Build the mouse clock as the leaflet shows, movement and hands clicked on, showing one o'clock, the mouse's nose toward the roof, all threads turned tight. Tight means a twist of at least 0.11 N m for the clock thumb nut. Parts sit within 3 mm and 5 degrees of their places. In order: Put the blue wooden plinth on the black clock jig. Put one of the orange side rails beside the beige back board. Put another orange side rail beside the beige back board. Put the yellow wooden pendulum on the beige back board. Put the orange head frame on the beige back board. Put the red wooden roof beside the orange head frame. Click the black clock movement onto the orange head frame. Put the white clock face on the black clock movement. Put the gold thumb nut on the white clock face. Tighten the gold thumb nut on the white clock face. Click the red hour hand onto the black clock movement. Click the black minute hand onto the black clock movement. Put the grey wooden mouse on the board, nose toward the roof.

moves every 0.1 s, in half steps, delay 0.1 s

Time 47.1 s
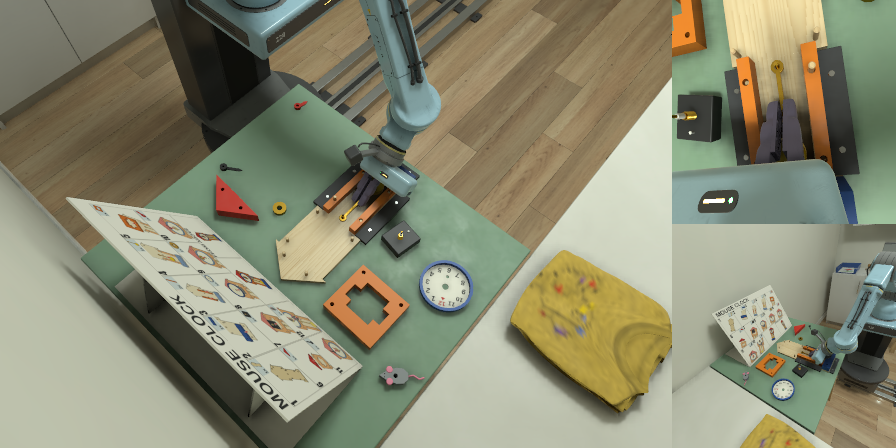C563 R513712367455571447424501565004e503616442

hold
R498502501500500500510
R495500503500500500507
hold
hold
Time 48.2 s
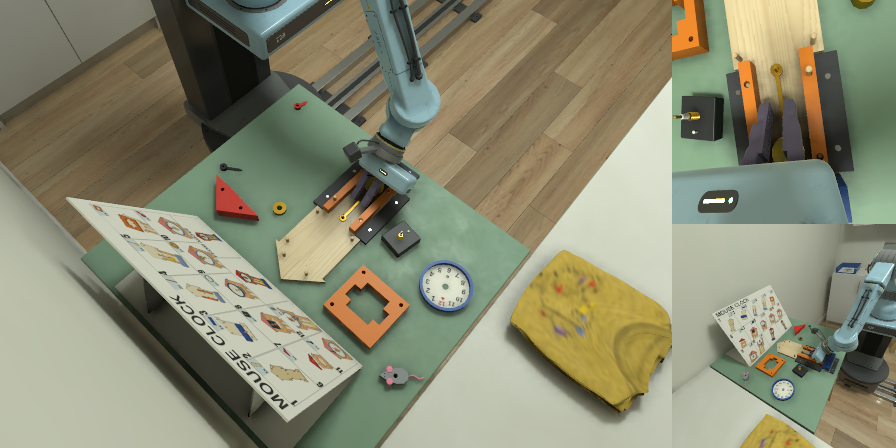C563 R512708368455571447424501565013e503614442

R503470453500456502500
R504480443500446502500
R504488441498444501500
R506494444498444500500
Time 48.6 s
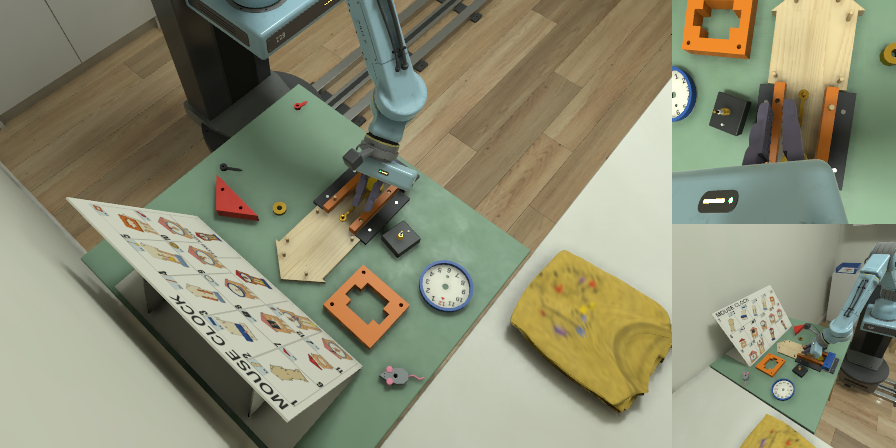C563 R513702358473571435408500538013e496609442

R505496446498444500500
R505496446498444500500
R507498446498442501500e447512466
R507502448498444500500e434520459
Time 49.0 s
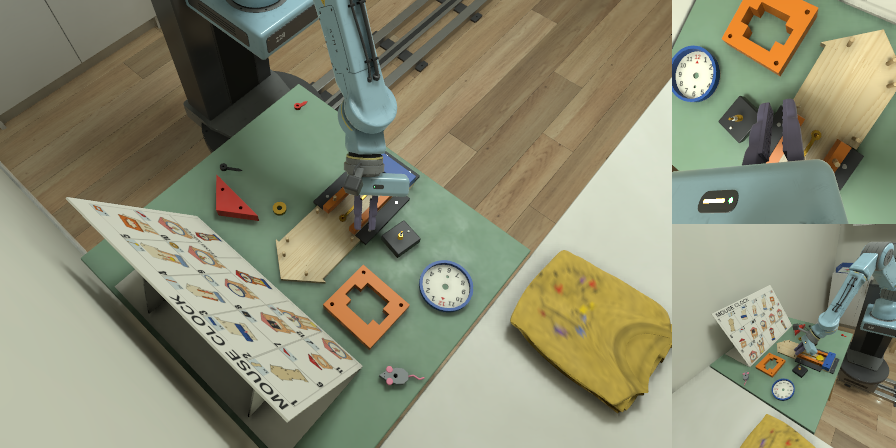C563 R514701346502570428400500497013e488609438

R505500446498444500500e425530455
R505502448500444500500
R505504448498442500500
R506506450498444500500
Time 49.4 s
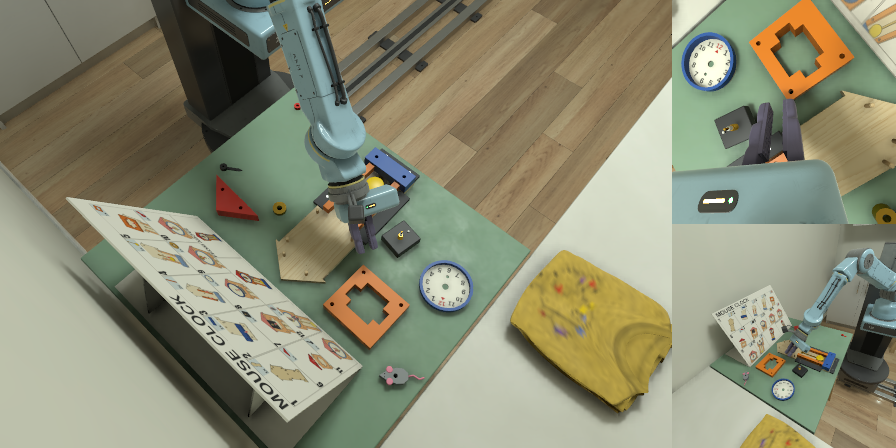C563 R515701335531569435410500457013e475614430

R503510455499450498500
R504514466500460498500
R498516475500474498500
R501510488498486500500
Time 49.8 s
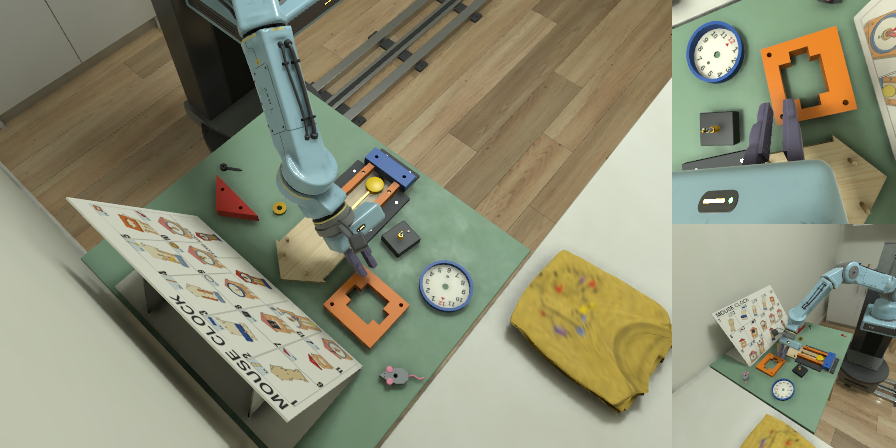C563 R516704327551569448429500430013e467627422

hold
hold
hold
hold
R500500500500500500515
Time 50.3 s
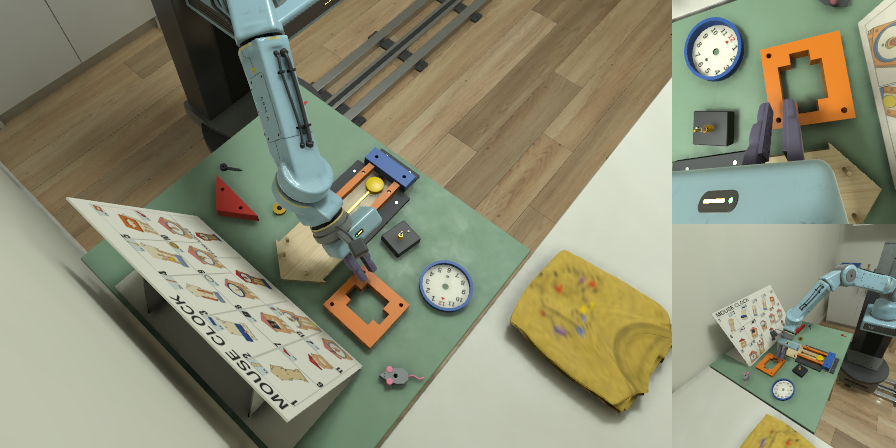C563 R516704326553568449431499427013e466630420

hold
hold
hold
R502502499
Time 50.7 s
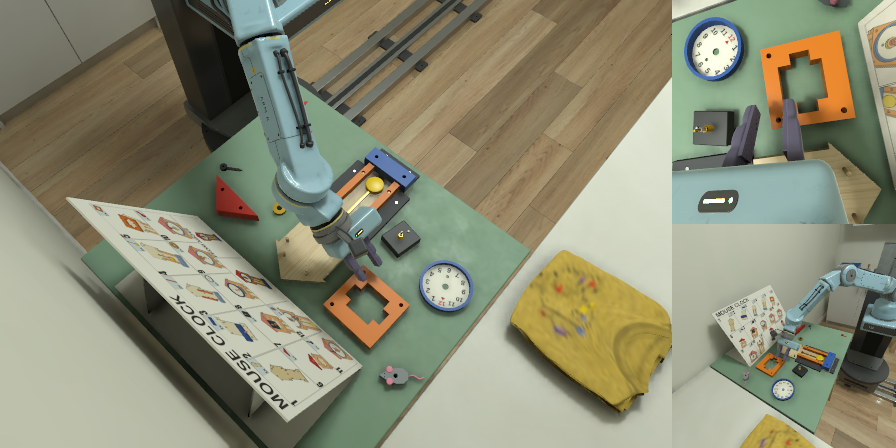C563 R516704326553568449431499427028e466630420

R511512490
R520522484502500500500
R520528484
R515526487
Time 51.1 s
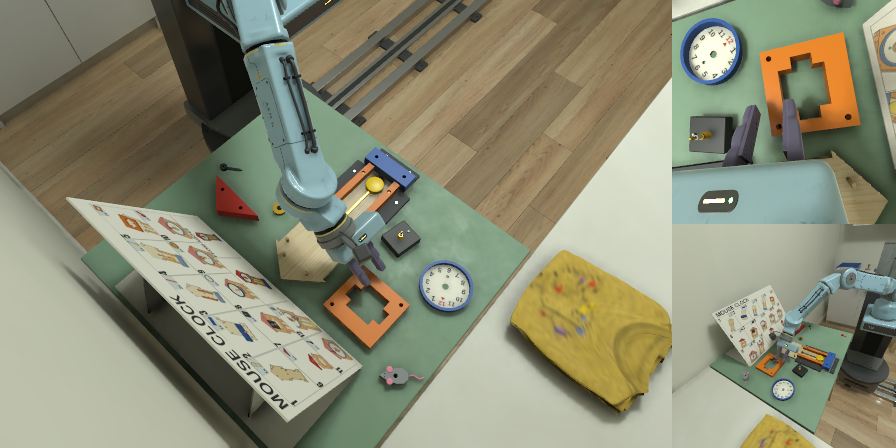C563 R518707324553568450431500427028e468635420

R508524492
R505520497
R500508498
R500504500
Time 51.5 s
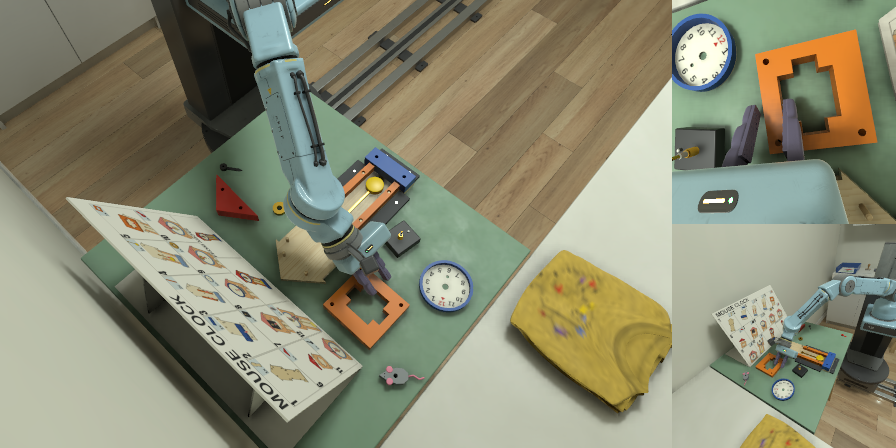C563 R520712322553569450431500427028e471641418

hold
hold
R502500500500500498472
R503500503
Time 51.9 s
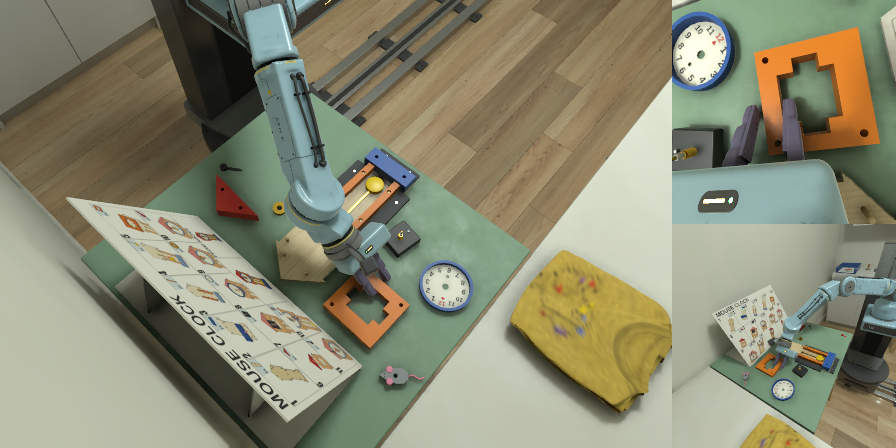C563 R520713322553568450431500427028e471641418

hold
R501500502
hold
hold
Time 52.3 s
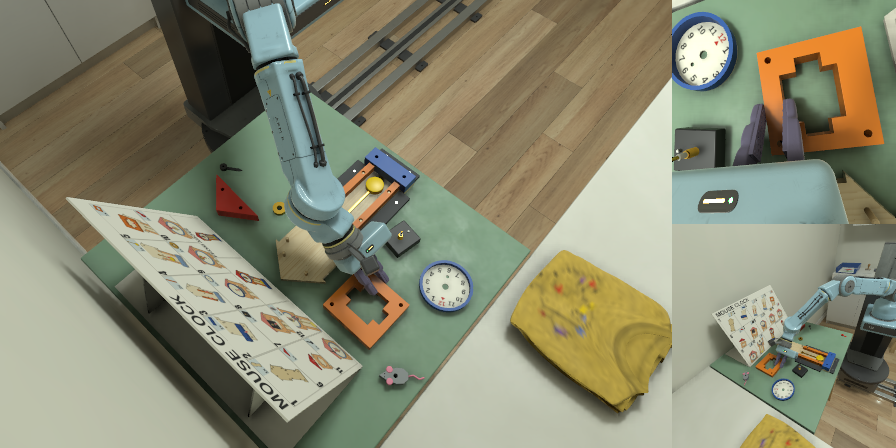C563 R521713323554568450431501427020e471641418

hold
R494476509
R486456521500498500500
R469454544
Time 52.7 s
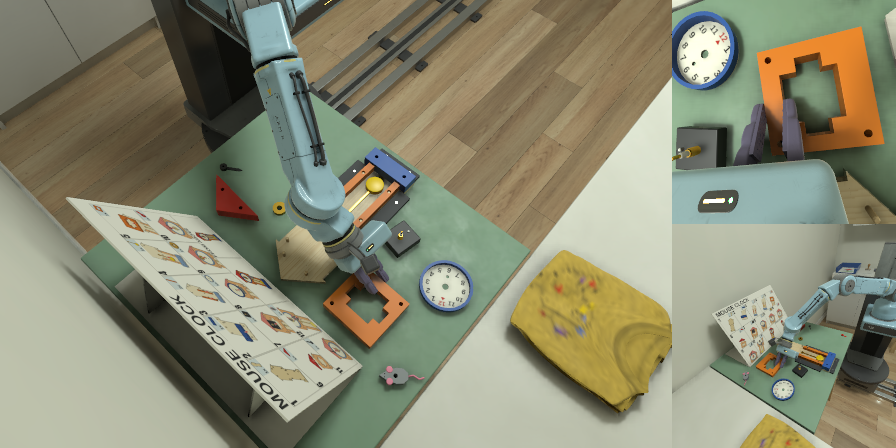C563 R521711324554568450431501427020e470638419

R455470565
R446478577500498502500
R444486585
R449494580500496500500
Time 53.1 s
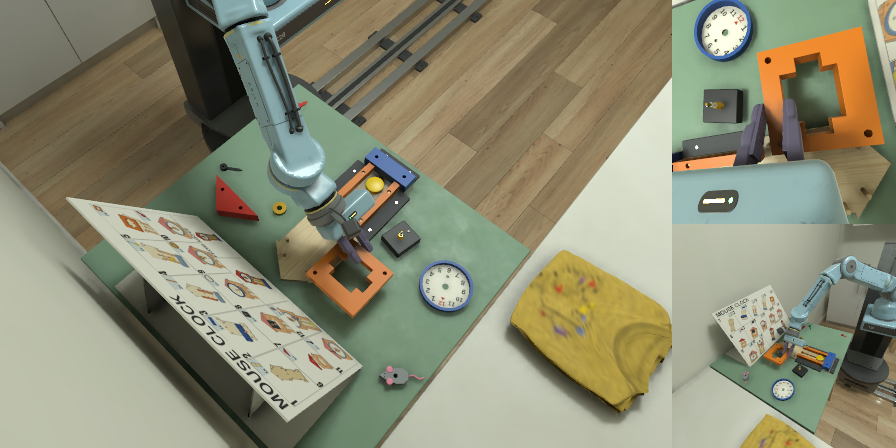C563 R512703336554568450432500427019e457621423

R450498576
R460504560
R473510543
R486510521
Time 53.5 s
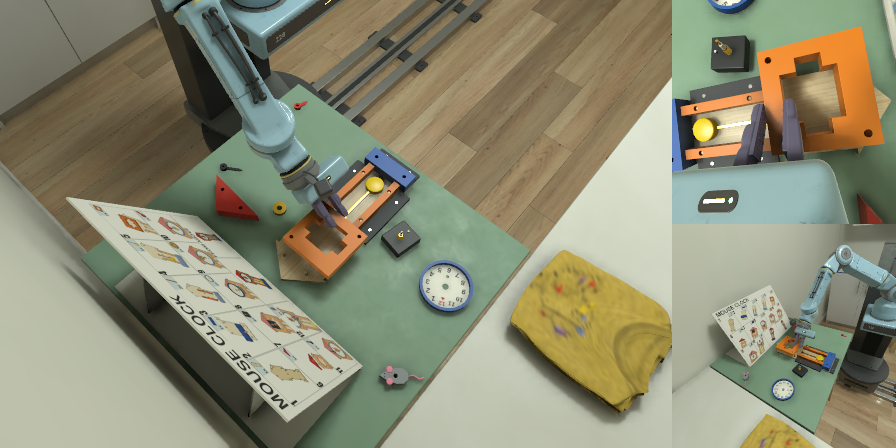C563 R502702352555568451433500426019e435616428

hold
hold
hold
hold
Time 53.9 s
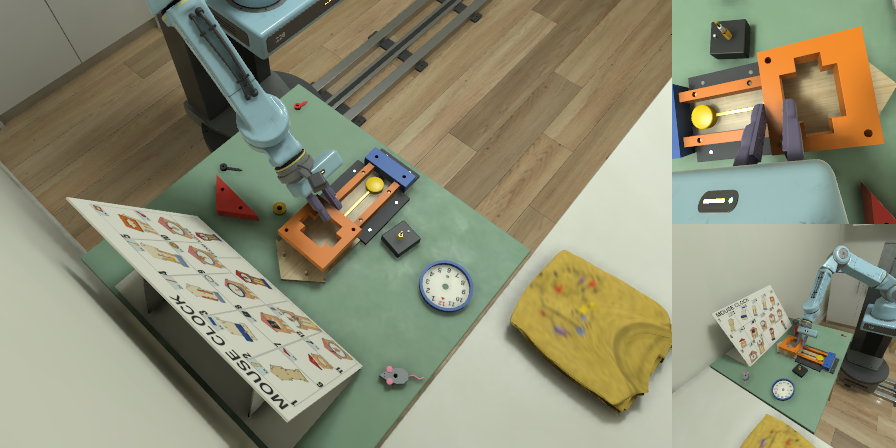C563 R500704354555568451433500425019e430617428

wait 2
R499508498
R497516495502500499500
R497522495
R500520498
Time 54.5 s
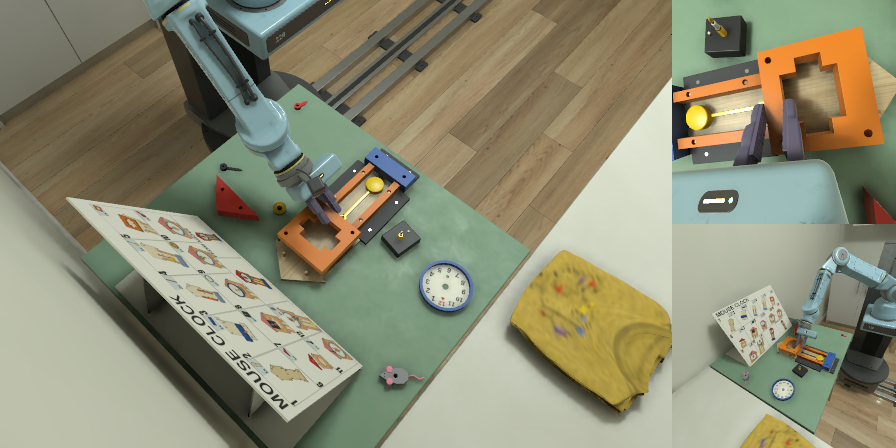C563 R500706354555568452433501426019e430618428

R500520500
R500522500
R500512500
hold
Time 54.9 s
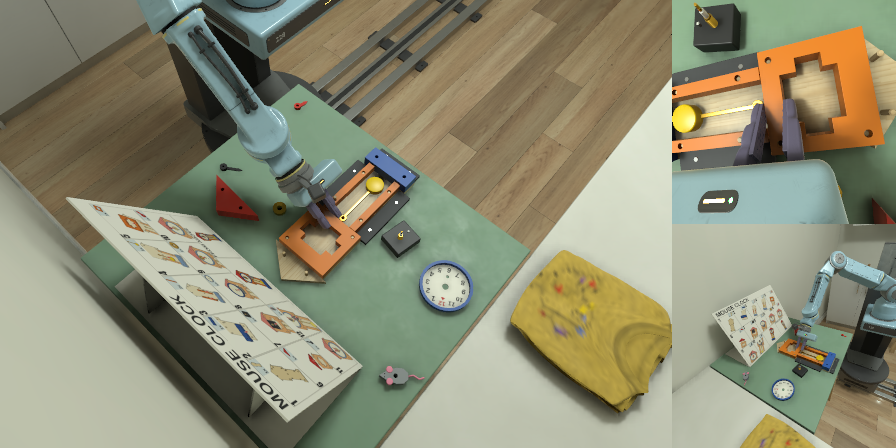C563 R500710354555568452433501425020e428623426

hold
R497502497500500502510
R495500495500500500507
hold
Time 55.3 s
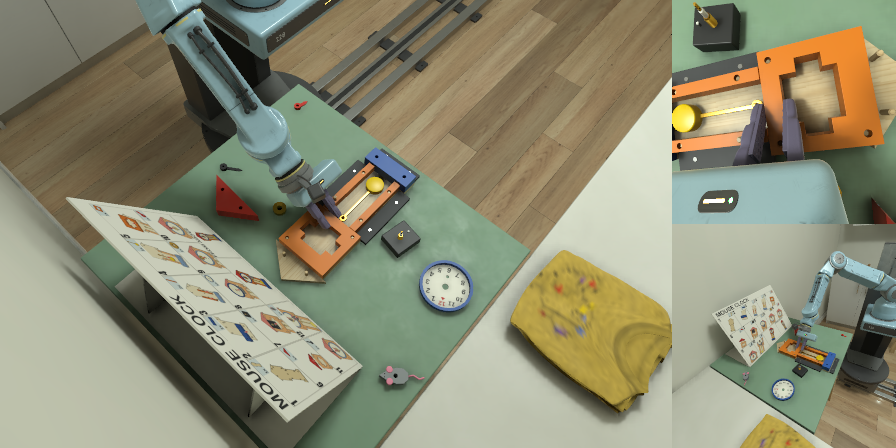C563 R500710354555568452433501425023e428623426

R498498500
hold
hold
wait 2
R498474501
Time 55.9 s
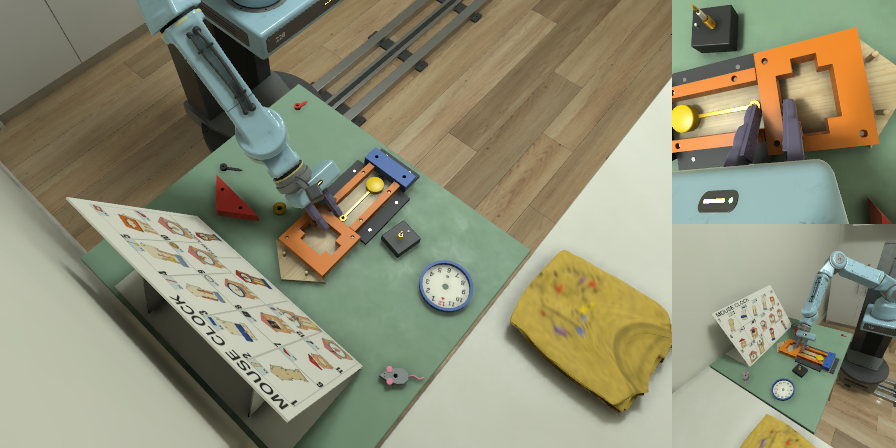C563 R499710353555568452433501425027e428623426

R487450503
R457444508498502500500
R425458512498504500500
R403468517498504500500
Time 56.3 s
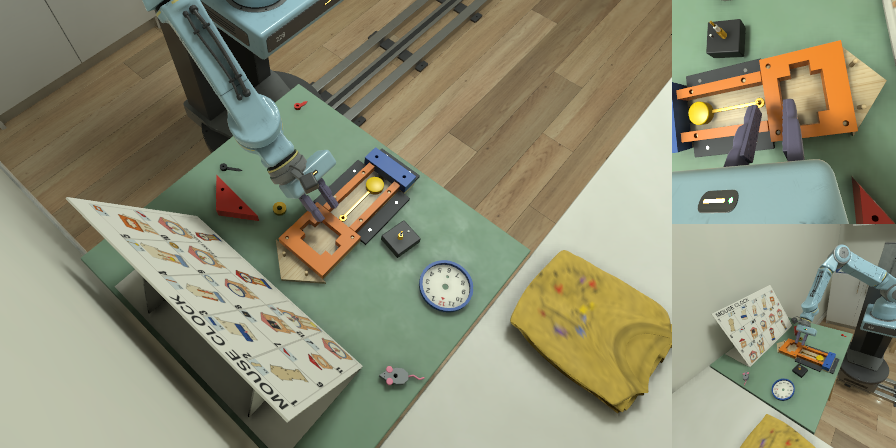C563 R495702354555567451433501426027e428615430

R401476519498504500500
R401488519e428490540
R397494518498504500500e428496540
R399498518499504498500e430502540
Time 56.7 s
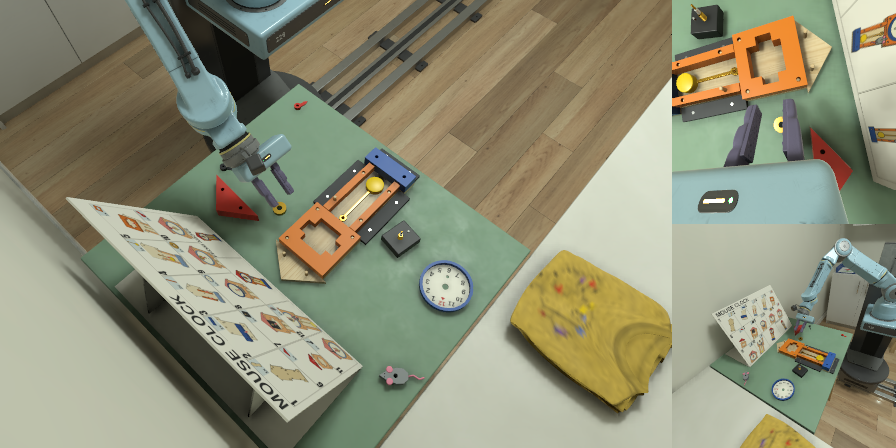C563 R474696358554567448431500428027e413610439

R401502517499504498500
R403510517
R414518516498504500500
R437524511
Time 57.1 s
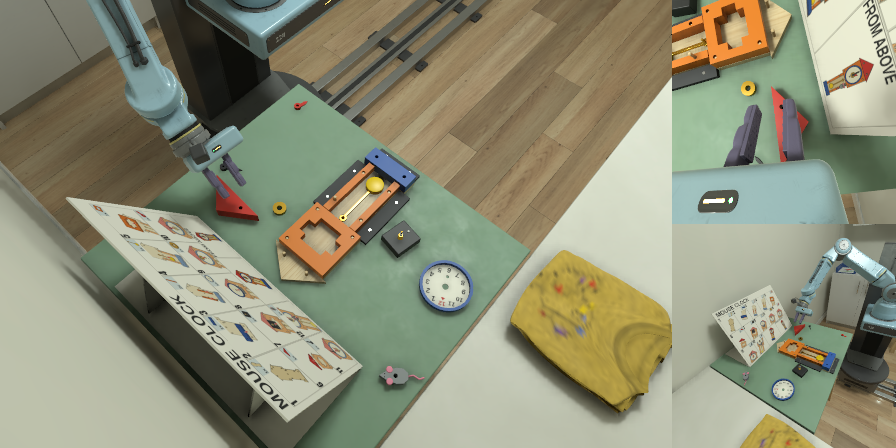C563 R452696362554565446429500430027e399611448

R459528506
R483518502
hold
hold
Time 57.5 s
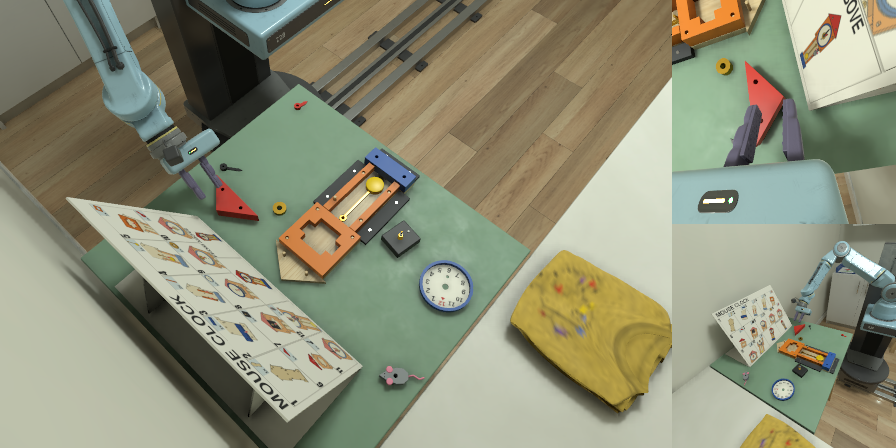C563 R442701363553564445428500431027e392615451

hold
hold
R500500500500500500531
hold
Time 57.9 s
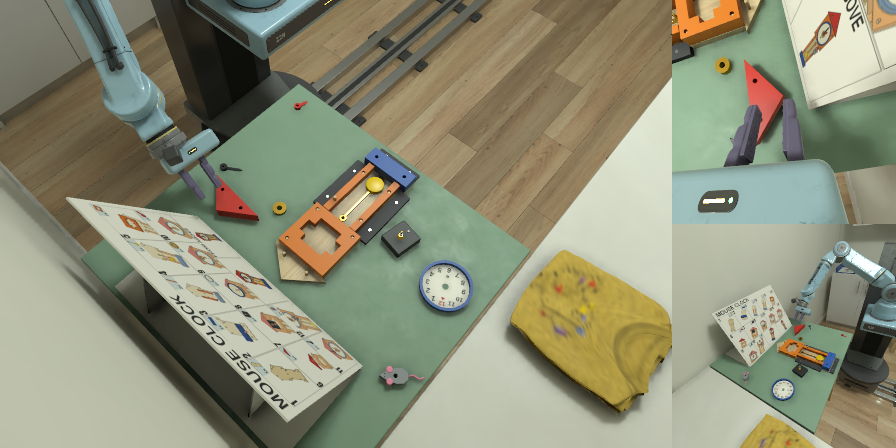C563 R442701364553565445428500431027e392615451

hold
hold
hold
hold
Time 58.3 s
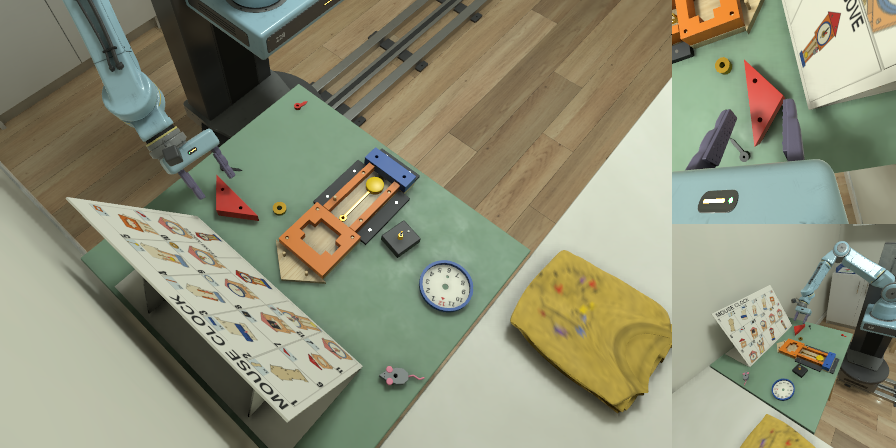C563 R442701364553565445428500431058e392615451

R502502499
R509508490
R517518482
R519524480
R516526483
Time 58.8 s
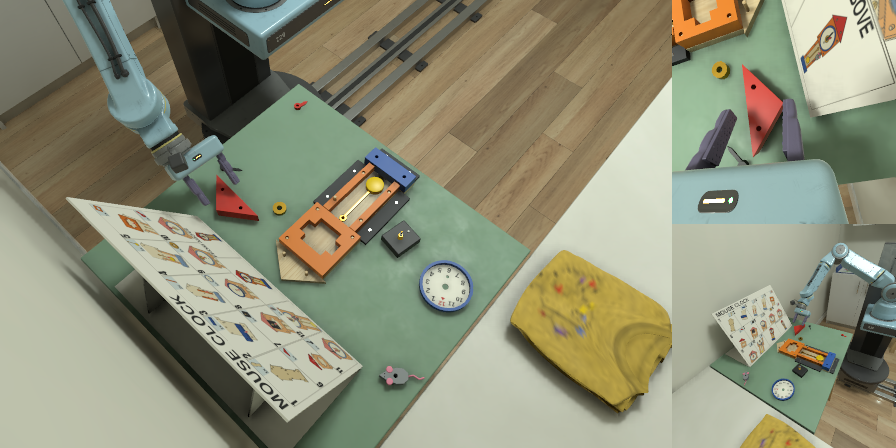C563 R445704361553565445428500431058e393617448

R509522490
R503518497
R500510500
hold
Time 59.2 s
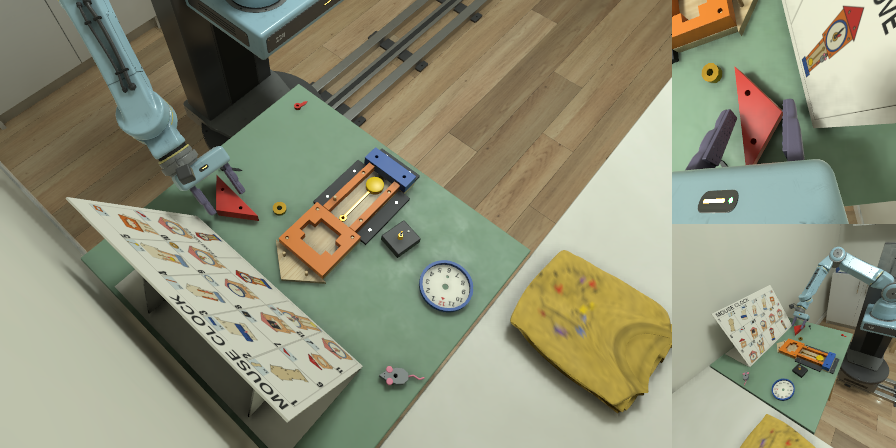C563 R447709359553565445428500431058e393622445

R500500500
hold
R500500500500500498460
R501500502500500498460
R501500502500500500460
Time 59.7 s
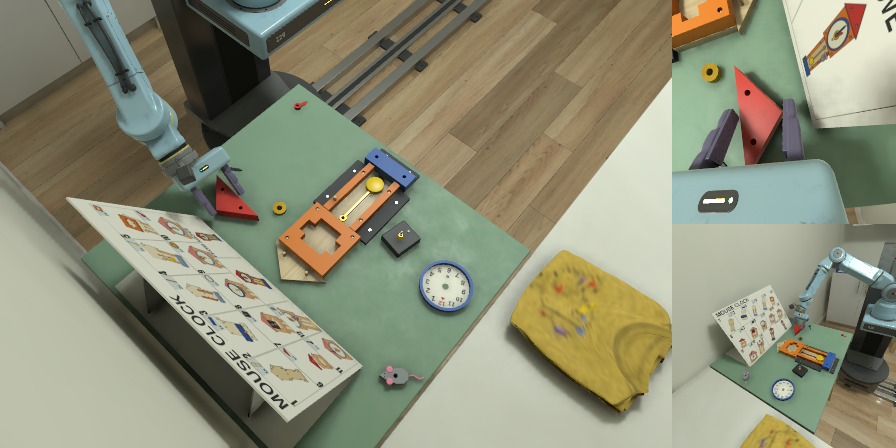C563 R447709359553564445428501431051e393623445

R503500503500500500490
R503500503500500500490
R501500502500500500490
R500500500
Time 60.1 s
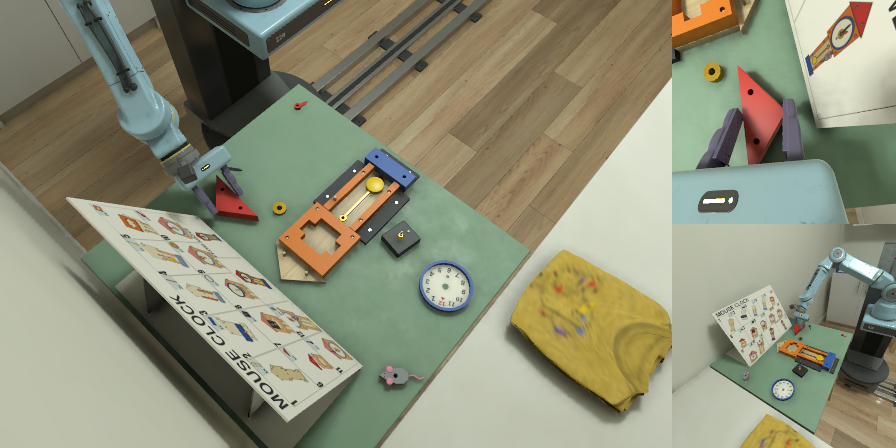C563 R447709360553564445428500431049e392623445

hold
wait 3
R505476495
R516454485500498500500
R538454464
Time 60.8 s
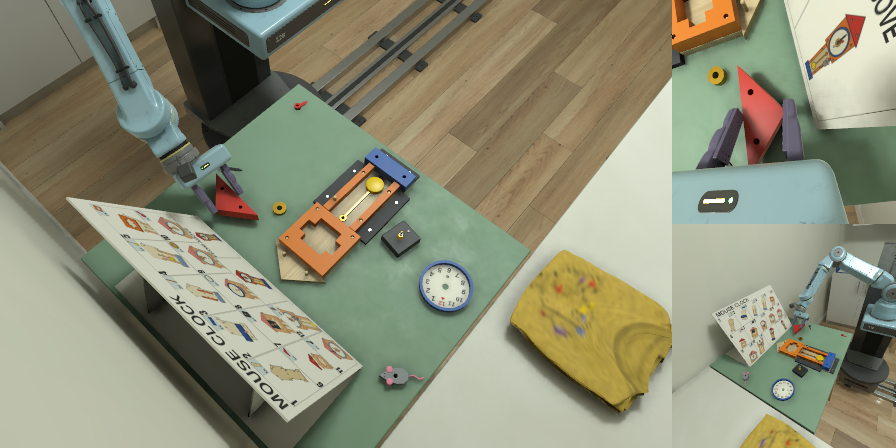C563 R448705359553564445428500431049e393621445

R558466442500496500500
R568476432500496500500
R569480429498496500500
R569488430498496500500
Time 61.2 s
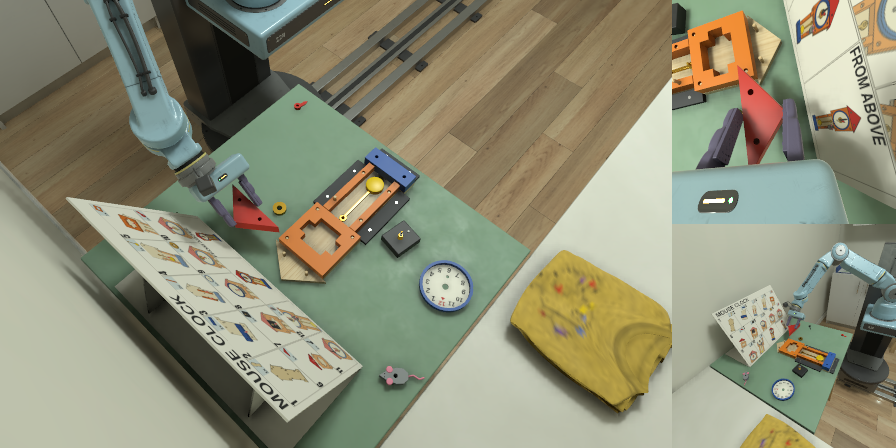C563 R460698347555564447430500428049e410615438

R569494430500496500500e579526454
R566498434500496500500e575532457
R556504442e565538462
R544510455500498500500
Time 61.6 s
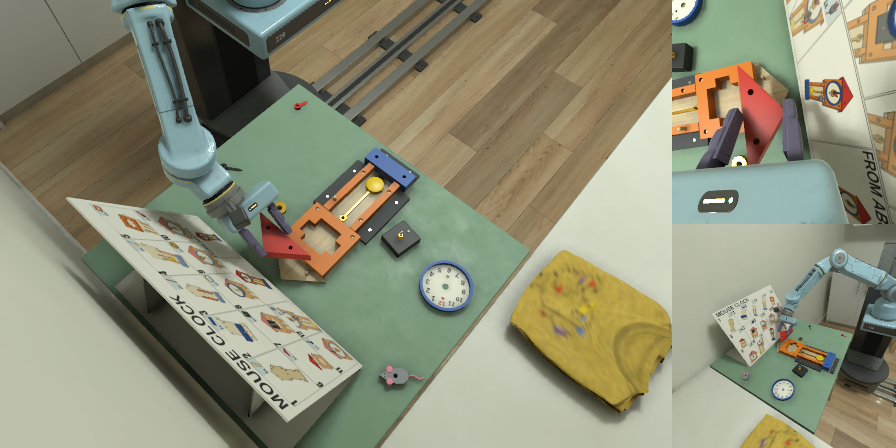C563 R475698332557564449433500426049e427620428

R528514472
R514508485
hold
R500500500
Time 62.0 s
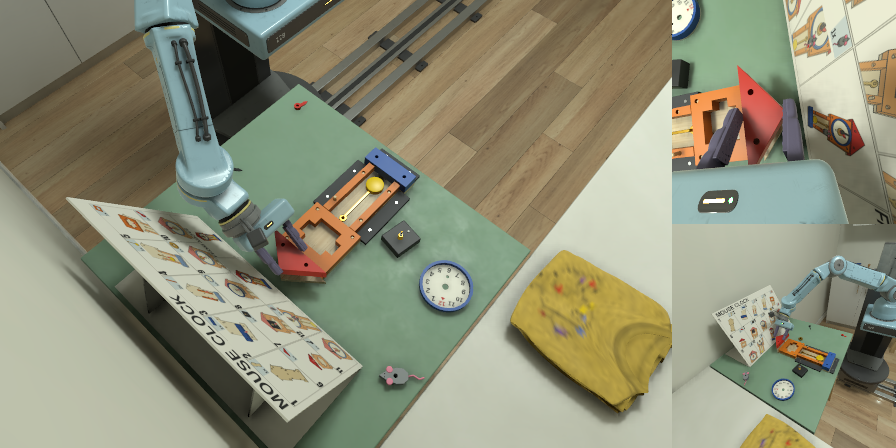C563 R480700326557565449433500426049e435627423

hold
hold
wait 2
R498510500500498498500
R494520501502498499500
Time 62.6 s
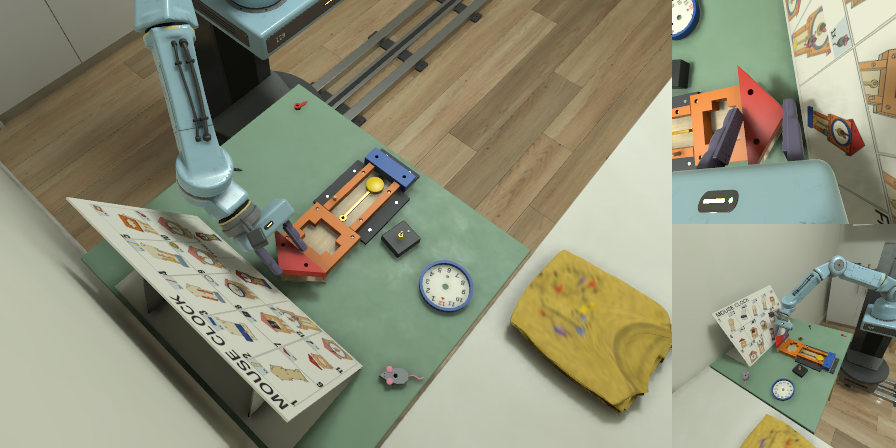C563 R480700327557565449433500426049e435627423

R494524501
R498522500
R500522500
R498524500500500500500
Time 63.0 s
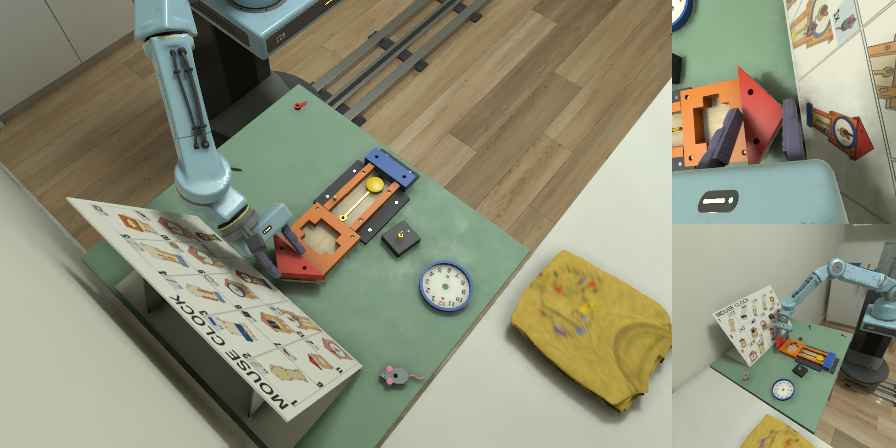C563 R480704327558564450434502425049e434630422

R498514500
R498504500
hold
hold
R497502497500500500510
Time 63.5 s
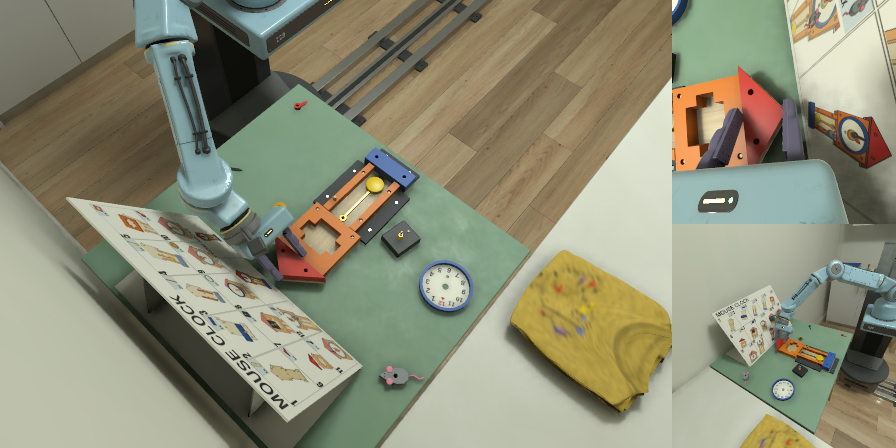C563 R480707327558564450434502425049e434632421

R493500494500500500507
hold
hold
hold
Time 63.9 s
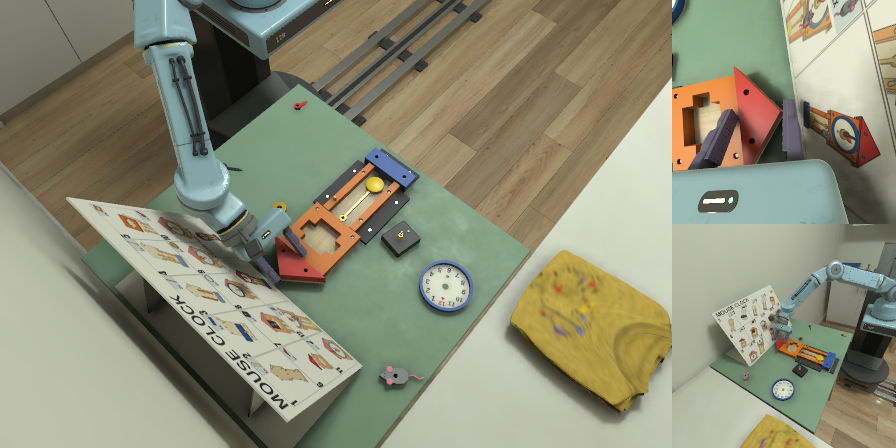C563 R479707326558564450434502425056e433632421

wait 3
R513474505
R530452513500498502500
R559454529
R585474540500496500500
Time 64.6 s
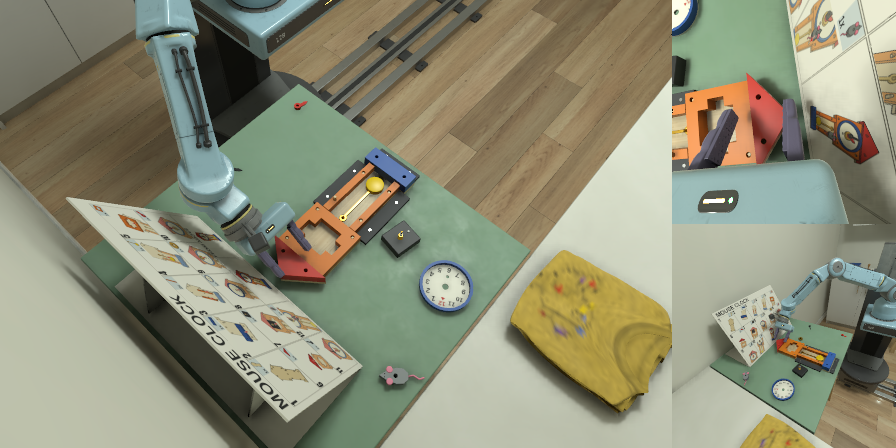C563 R482702327558564450434501425056e436628422

R600484545
R600490547498496500500e529474507
R598496547498496501500e528482505
R598498547500496502500
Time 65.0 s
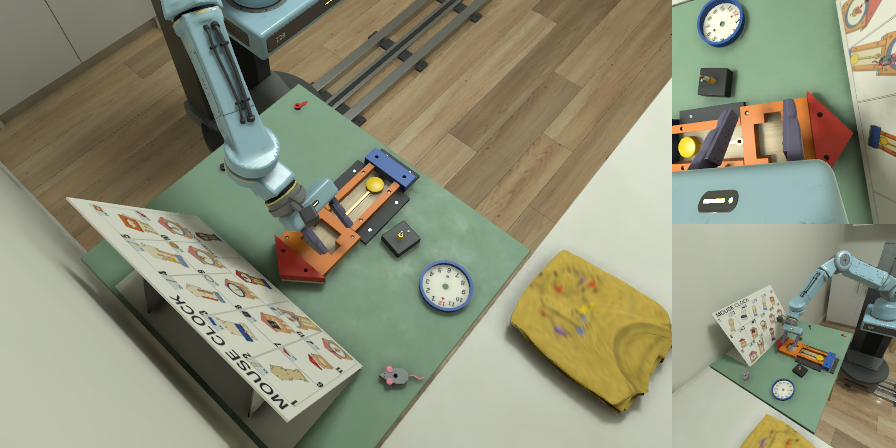C563 R502697337560564452436501423056e442620425

R598504547500496500500
R588510542500496500500
R565518530
R544520521498498500500
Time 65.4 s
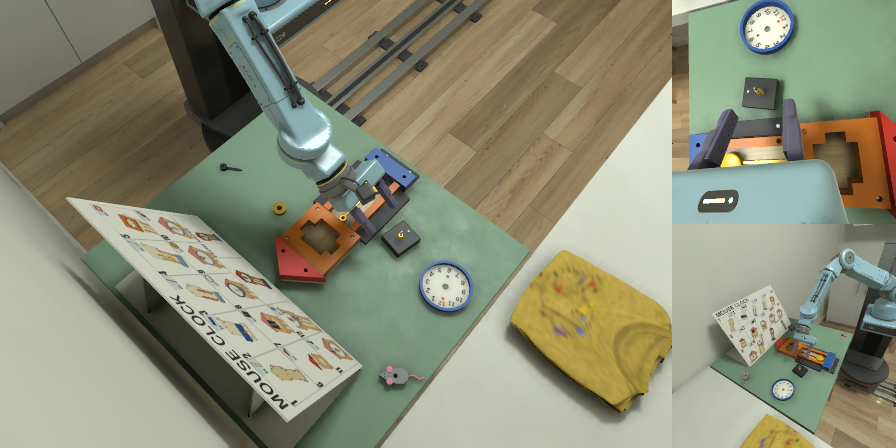C563 R522698346560564453438500421056e450618425

R522514510
hold
hold
hold
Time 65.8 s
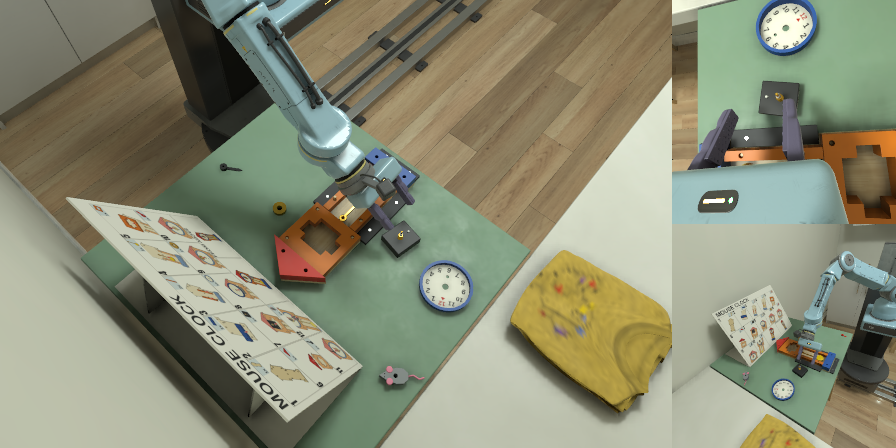C563 R528701349561564453439500421056e452621424

hold
R515510491502500500462
R527518482
R529526484
R513528491
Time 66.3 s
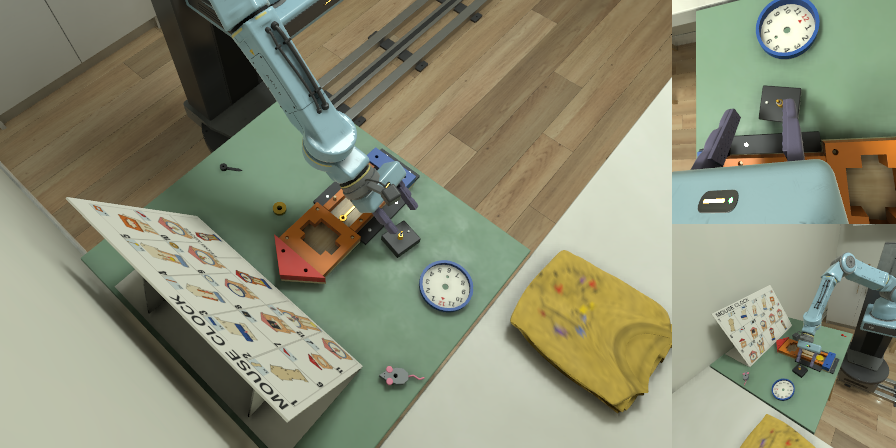C563 R531703347561564454439500421048e456623423

R505526495
R502522499
R498510500
R498504500
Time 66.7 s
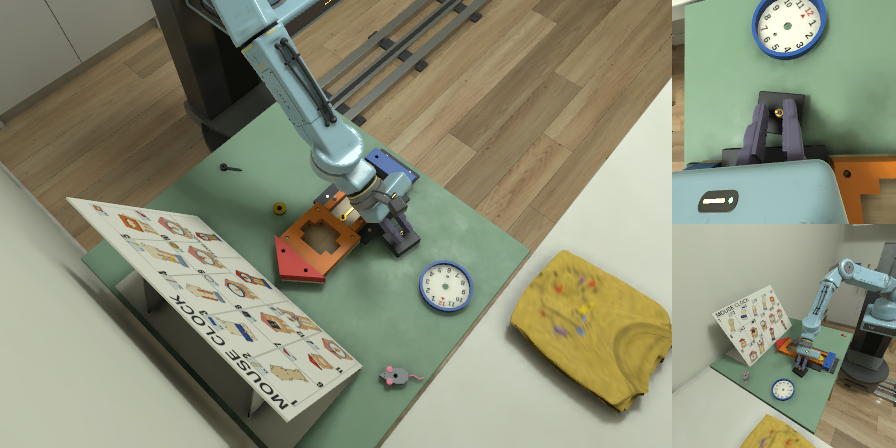C563 R533708346561564453439500421018e458628421

hold
hold
R501500502500500500482
R503500503
R503500503
